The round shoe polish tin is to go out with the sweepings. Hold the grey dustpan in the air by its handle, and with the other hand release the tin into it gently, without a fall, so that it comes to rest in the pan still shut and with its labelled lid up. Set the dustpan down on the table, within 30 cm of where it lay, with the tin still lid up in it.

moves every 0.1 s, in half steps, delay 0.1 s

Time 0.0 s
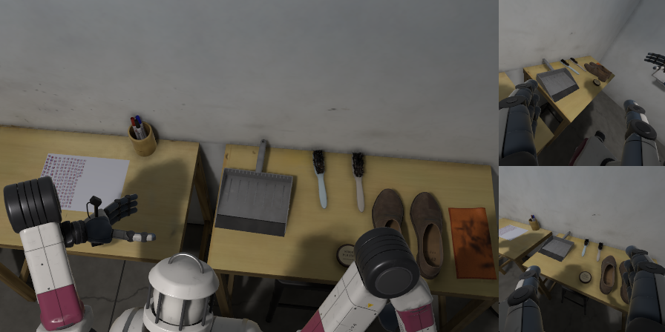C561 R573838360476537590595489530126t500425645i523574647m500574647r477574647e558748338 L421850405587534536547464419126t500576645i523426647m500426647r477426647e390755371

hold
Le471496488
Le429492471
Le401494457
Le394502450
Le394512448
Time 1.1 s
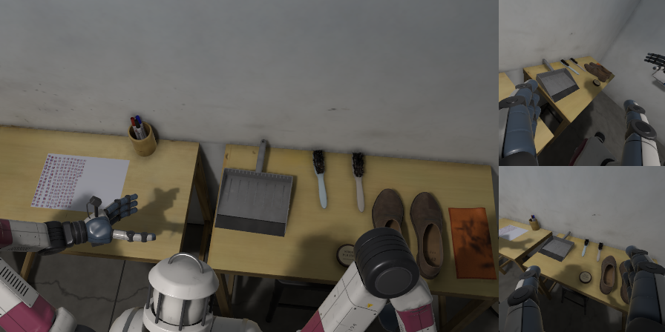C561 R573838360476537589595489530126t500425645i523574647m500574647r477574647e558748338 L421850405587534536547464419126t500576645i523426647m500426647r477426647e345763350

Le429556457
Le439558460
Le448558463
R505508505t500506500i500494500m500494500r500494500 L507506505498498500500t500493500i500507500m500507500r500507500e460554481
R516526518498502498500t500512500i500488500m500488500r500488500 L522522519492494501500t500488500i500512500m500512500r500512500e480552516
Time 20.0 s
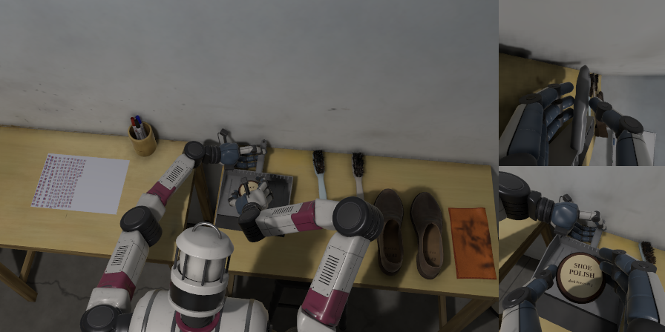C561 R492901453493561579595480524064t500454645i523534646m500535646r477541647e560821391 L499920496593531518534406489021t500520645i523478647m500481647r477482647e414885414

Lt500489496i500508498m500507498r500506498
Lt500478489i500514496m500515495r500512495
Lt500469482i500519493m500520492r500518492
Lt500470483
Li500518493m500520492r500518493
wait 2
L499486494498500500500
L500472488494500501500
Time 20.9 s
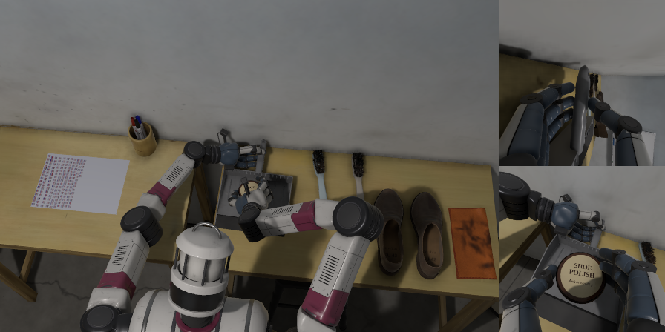C561 R492901453493561579595480524064t500454645i523534646m500535646r477541647e560821391 L499920496593531518533406489017t500517644i523480646m500482647r477484646e414885414

L496460483492500501500
L499454480492500501500
L497452479492500501500i500515495r500521491
L497454479490502501500
L498460482490502501500t500472485i500513496r500523490
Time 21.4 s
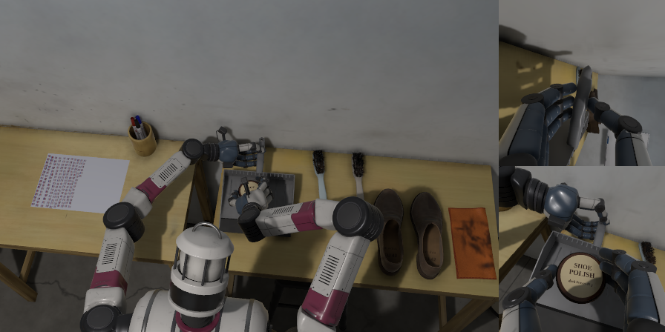C561 R492901453493561579595480524064t500454645i523534646m500535646r477541647e560821391 L499908491593533516534406496016t500516643i523483646m500482647r477481648e400880416

L500468486492500501500
L499482492
L499492496496500499500
L498498498496502499500
L500498500
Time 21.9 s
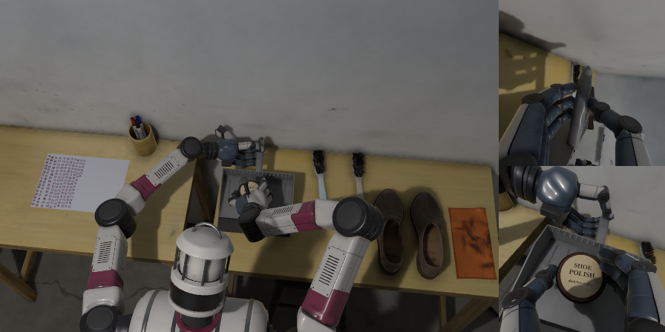C561 R492901453493561579595480524064t500454645i523534646m500535646r477541647e560821391 L499904489593534515535406499016t500516643i523483646m500482647r477481648e396877417

hold
hold
R502510498 L498500500494500497500
R504518499500500498500 L498500500491500495500
R506524499502500496500 L500502500491498493500r500524489
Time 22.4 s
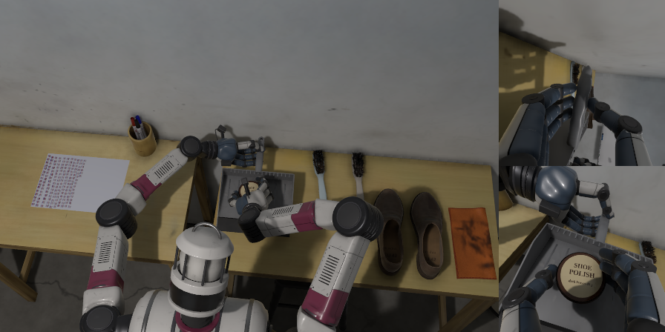C561 R492903453493561579595480524064t500454645i523534646m500535646r477541647e560822391 L498904489593533514533406500016t500516643i523483646m500482647r477481648e397877417

R506522499 L500500500493498493500
R504522497502500498500 L500500500495500495500
R504518499
R502514498
R502512500t500503500r500495500
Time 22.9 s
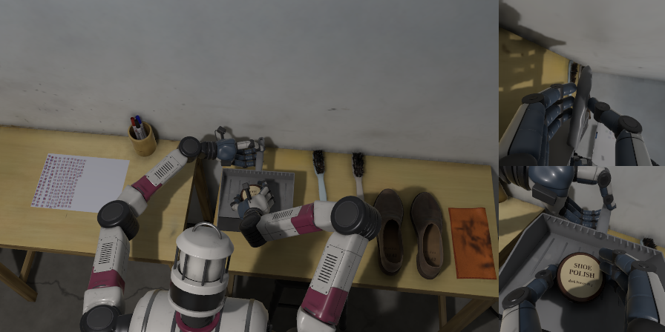C561 R493908453494560580595478523064t500454645i523534646m500535646r477541647e559826393 L499904489595530513529404503016t500516643i523483646m500482647r477482647e398879416

R500506500t500501500r500498500
Rt500499500i500501500m500501500r500501500
Rt500498500i500503500m500502500r500502500
Rt500496500i500504500m500504500r500503500 Lt500473486i500512496r500525488
Rt500495500i500505500m500505500r500504500
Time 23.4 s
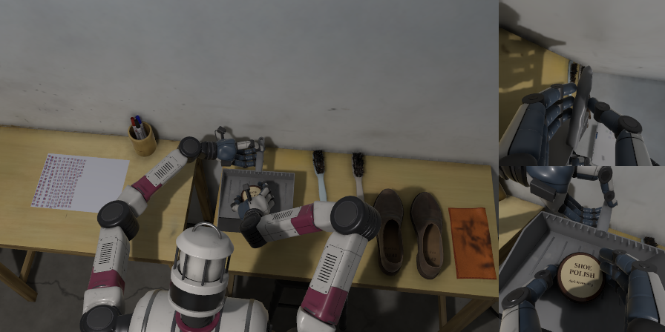C561 R493909453494560580595478523066t500452645i523536646m500536646r477543647e559827394 L499904489595529513529404503016t500516643i523483646m500482647r477481648e398880416

Rt500490500i500515500m500515500r500508500
Rt500489500
Rt500490499
hold
Ri500502500
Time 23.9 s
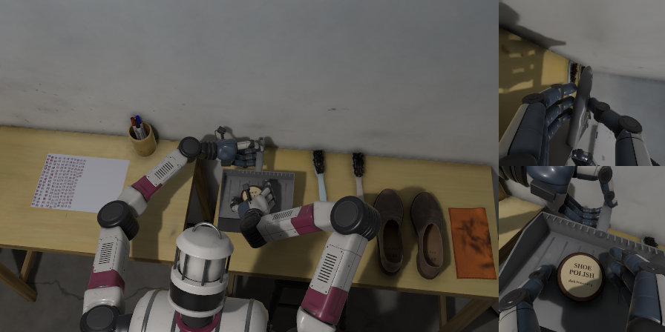C561 R493909453494560580595478523092t500441645i523550646m500551646r477551647e559827394 L499904489595529513529404503016t500516643i523483646m500482647r477481648e398880416

hold
Rt500499500
hold
Rt500500501
Rt500501500
R501490496t500496500i500505500m500505500r500505499 Lt500473487i500511496m500520491r500526487
R501472490r500505500
R504450482t500498500 L498504500
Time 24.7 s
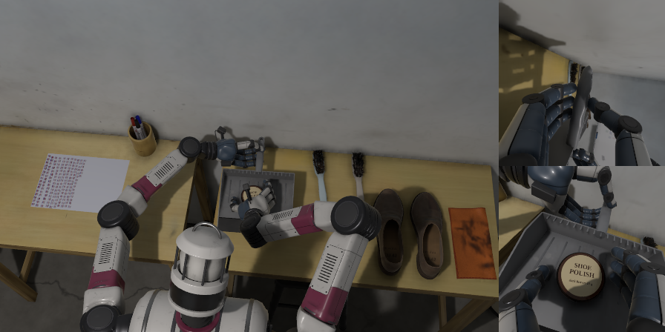C561 R493908452494560580595478523097t500438644i523553647m500553647r477553647e560826394 L499904489595529513529404503016t500516644i523483646m500482647r477481647e398880416

R509434475t500503500 L498516498498500502500e505514495
R522428473t500506501 L500528498500500502500e507522493
R538430471 L500536500e509522493
R550438472t500503500 L500540500500500500500e511518493
R554450473 L500538500502500502500
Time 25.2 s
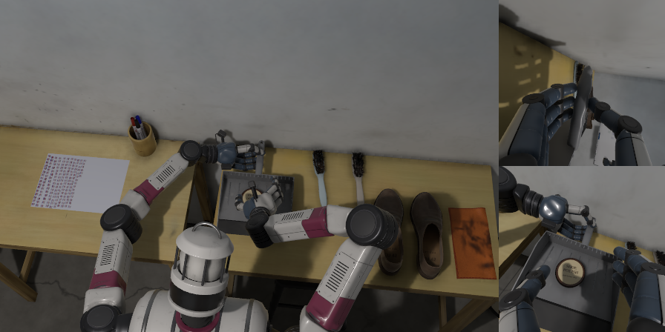C561 R499891446494560580595478523097t500441645i523556646m500556646r477556647e567815383 L498911489594530514530405502016t500517644i523484646m500483646r477482647e399883415

R551460476e558492443 L500530500504500502500
R545468482e556512453 L500522498506500503500
R532478488e545518467 L500516498506498503500
R513490494e520512486 L498516500506498503500
L498512500508500503500
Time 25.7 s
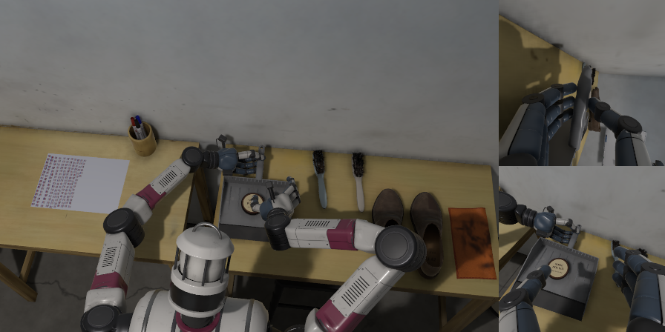C561 R510882440494560580595478523096t500442645i523556646m500556646r477556647e581814370 L499918489594531516532405496016t500517644i523483646m500483646r477483646e400887414

L498512500507500505500
L500510500505500505500
hold
L500504500502502502500i500514495m500519492r500522489
hold
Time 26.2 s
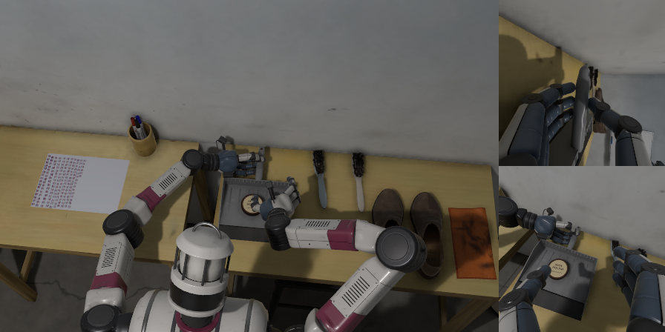C561 R510882440494560580595478523096t500442645i523556646m500556646r477556647e582814369 L498920489593531518533406491016t500517644i523481647m500483646r477484646e400889414

hold
L500500498504500502500t500479490i500511496m500515494r500517492
Lt500493498i500504499m500505499r500506498
L500500500t500501500i500499500m500499500r500499500
Lt500502500i500498500m500498500r500498500
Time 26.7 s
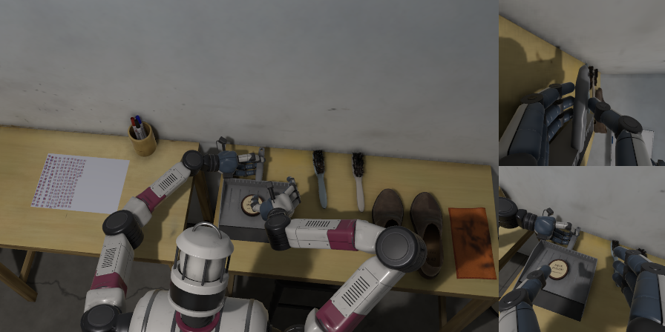C561 R510882440494560580595478523096t500442645i523556646m500556646r477556647e582814369 L498920489593530518533406490018t500517644i523480647m500482647r477483646e399889413

Lt500503500i500497500m500497500r500497500
Lt500504500i500497500m500497500r500496500
Lt500507501i500496500m500495500r500494500
Li500498499
hold
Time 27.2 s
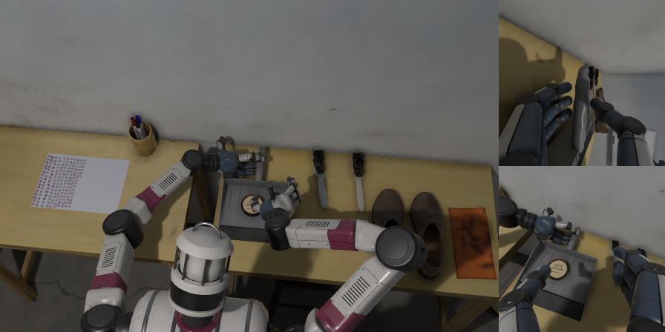C561 R510882440494560580595478523096t500442645i523556646m500556646r477556647e582814369 L498920489593531518534406489029t500523644i523475647m500477647r477478646e400889414

hold
L496500501t500504500i500497500m500497500r500496500
L479498503t500504500
L461492505
L445478501501502504500
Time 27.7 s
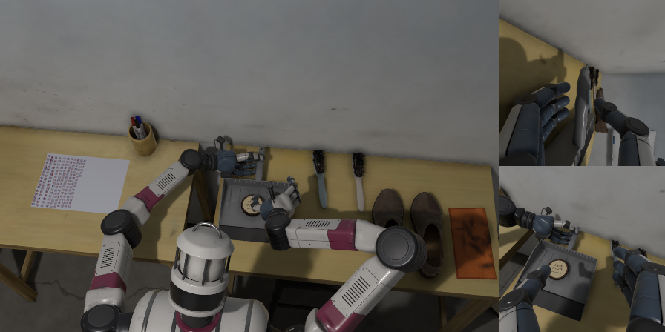C561 R510882440494560580595478523096t500442645i523556646m500556646r477556647e582814369 L496920489593531518534406489038t500528645i523473646m500473647r477473647e398889414

L438462496501502510500
L439446486500502518500e429446503
L446438481501504522500
L452438480501504524500
R502502500 L456446480499504522500
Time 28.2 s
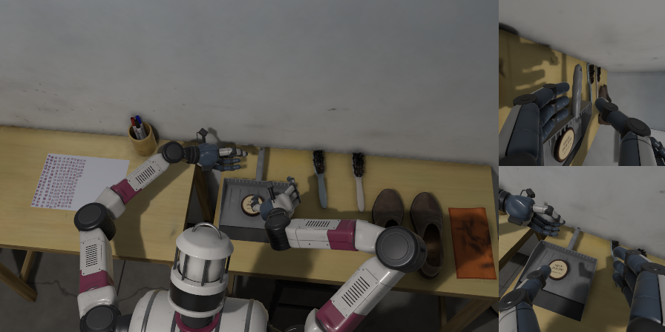C561 R510882440494560580595478523096t500442645i523556646m500556646r477556647e582814369 L481908487588543517546412487040t500530645i523473646m500472647r477472647e382878414

L464454483500504518500
L472462486500502516500
L485476492
L494492499499502504500
hold
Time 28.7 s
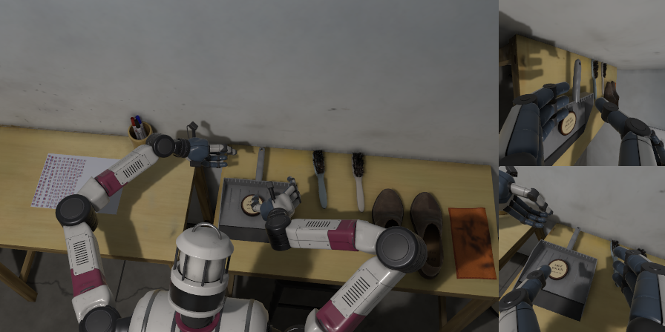C561 R510882440494560580595478523096t500442645i523556646m500556646r477556647e582814369 L473899483582555516557419487040t500530645i523473646m500472647r477472647e373863414

hold
hold
hold
hold
hold
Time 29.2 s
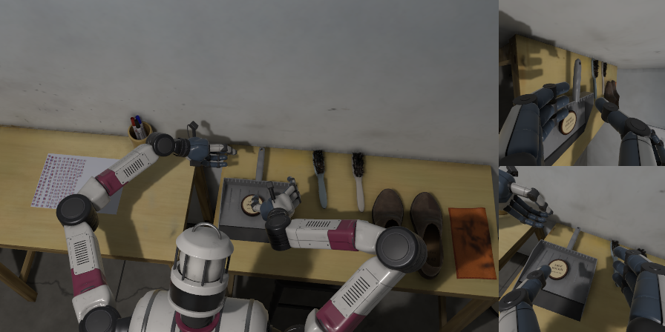C561 R510882440494560580595478523096t500442645i523556646m500556646r477556647e582814369 L473899484582555516557419486040t500530645i523473646m500472647r477472647e374863414

hold
hold
hold
hold
hold
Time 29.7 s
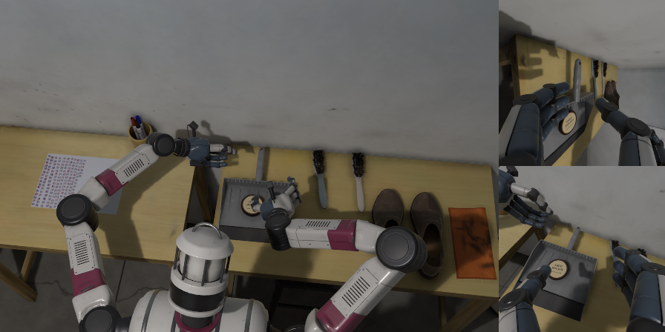C561 R510882440494560580595478523096t500442645i523556646m500556646r477556647e582814369 L473899484582555516557419486040t500530645i523473646m500472647r477472647e374863414

done
